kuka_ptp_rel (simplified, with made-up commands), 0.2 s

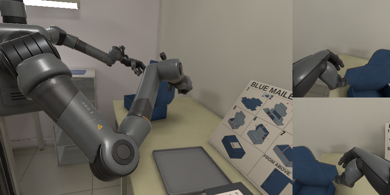R joints 22 40 -19 120 38 -62 76, 620 -117 185, 19 72 -67, 97 -26 0, 34, tips 17 21 123, 26 72 125, 6 72 124, -13 40 67. L joints 71 85 -92 87 -11 24 161, 662 257 183, 6 -74 -67, -100 -8 0, 35, tips 17 -21 123, 26 -72 125, 6 -72 125, -13 -40 67. Torso joints 623. Base. Camera 74 -711 407, 52 79 -32, 84 -53 4

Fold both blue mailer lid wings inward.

R: PTP_REL {A1 0.19, A2 -0.10, A3 -0.06, A4 -0.52, A5 0.06, A6 0.33, A7 -0.22}
R: GRIP(33.7)
L: PTP_REL {A1 0.12, A2 0.27, A3 -0.04, A4 0.44, A5 -0.16, A6 -0.20, A7 0.14}
